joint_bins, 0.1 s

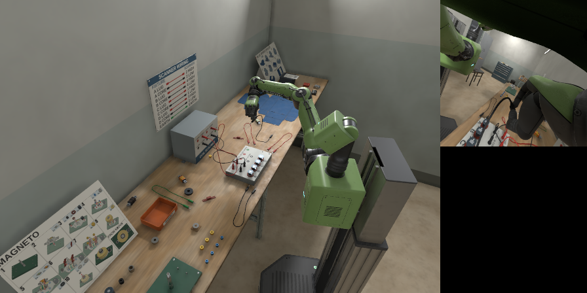R joints -19 112 59 109 84, 372 -457 271, -6 48 -87, 21 86 46, 1, tips 18 34 107, 18 56 108, 7 45 62, -10 43 56. Torso joints 568. Base. Camera 323 805 1059, 14 -78 -61, -99 -17 -1

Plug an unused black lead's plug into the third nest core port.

117 136 130 129 129 0 128 126 129 128 130 129 128 128 128 128 128 128 128 128 128 128
